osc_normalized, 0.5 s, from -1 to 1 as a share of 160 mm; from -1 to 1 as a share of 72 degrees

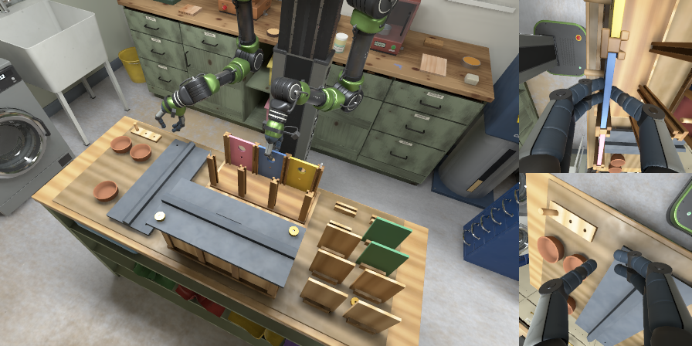R 392 -385 115, 10 -34 -93, -50 79 -35, 24, tips 0 -21 145, 12 20 147, -12 20 147. L 391 69 171, 1 0 -100, 100 0 1, 1, tips 0 11 144, 12 -8 145, -12 -8 145. Base. Camera 1062 286 936, -58 -23 -78, -41 91 4

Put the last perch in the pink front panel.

[0.014, -0.751, 0.011, 0.157, 0.018, -0.073, 0.62, 0.000, 0.000, 0.000, 0.000, 0.000, 0.000, 0.000, 0.000, 0.000, 0.002, -0.001, -0.001, 0.000, 0.000, 0.000, 1.00, 0.000, 0.000, 0.000, 0.000, 0.000, 0.000, 0.000, 0.000, 0.000, 0.000, 0.000, 0.000]
